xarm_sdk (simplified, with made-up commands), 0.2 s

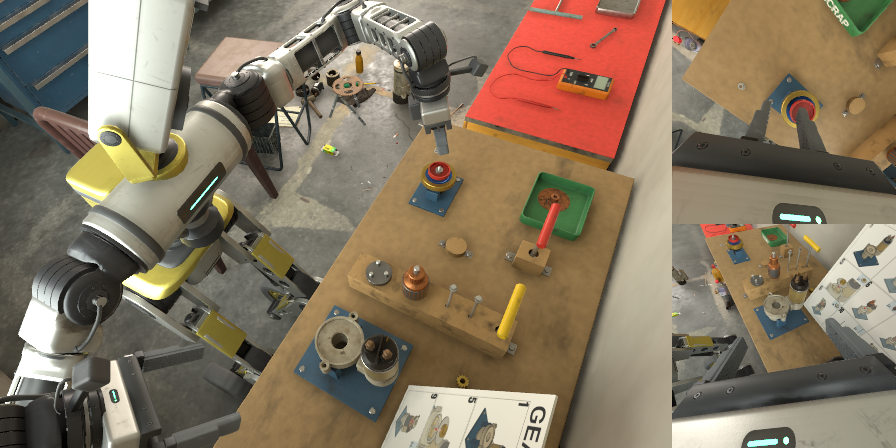R 313 -243 216, 47 67 -58, 88 -40 25, 110. L 406 348 116, 23 5 -97, 42 -91 5, 36. Base. Camera 559 -257 731, -34 46 -82, 88 46 -11
right.set_servo_cartesian([312.7, -243.4, 216.4, 156.8, -51.0, 84.0])
right.set_gripper_position(850)
left.set_servo_cartesian([406.0, 348.4, 115.9, 177.2, -13.1, 25.3])
left.set_gripper_position(277)
base.move(0.0, 0.0, 0.0)

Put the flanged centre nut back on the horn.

right.set_servo_cartesian([312.8, -243.3, 216.4, 156.8, -51.0, 84.0])
left.set_servo_cartesian([390.6, 393.1, 109.4, 177.0, -7.8, 37.5])
left.set_gripper_position(158)
base.move(-0.1, 0.0, 0.0)
